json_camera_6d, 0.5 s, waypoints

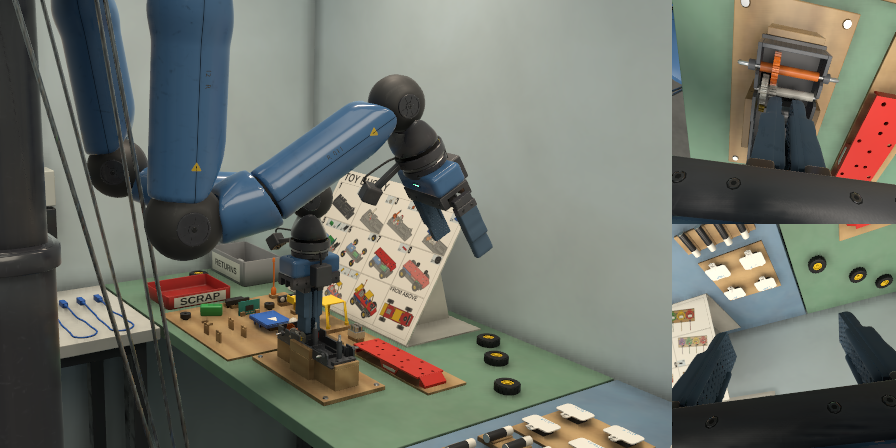R 176 19 1268, 43 80 41, -45 -21 87, 94. L -47 173 1536, -2 98 22, 82 -11 56, 8. Base. Camera 595, 2 -97 -23
{"right": {"position": [0.176, 0.019, 1.268], "rotation": [-0.782, 0.561, -0.270, -0.449, -0.208, 0.869], "gripper": 0.094}, "left": {"position": [-0.047, 0.173, 1.536], "rotation": [-0.571, -0.193, 0.798, 0.821, -0.110, 0.561], "gripper": 0.008}, "base": [0.000, 0.000, 0.000]}

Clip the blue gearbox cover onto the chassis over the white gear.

{"right": {"position": [0.178, 0.019, 1.269], "rotation": [-0.783, 0.560, -0.271, -0.449, -0.208, 0.869], "gripper": 0.094}, "left": {"position": [-0.065, 0.142, 1.576], "rotation": [-0.571, -0.196, 0.797, 0.820, -0.109, 0.561], "gripper": 0.009}, "base": [0.000, 0.000, 0.000]}
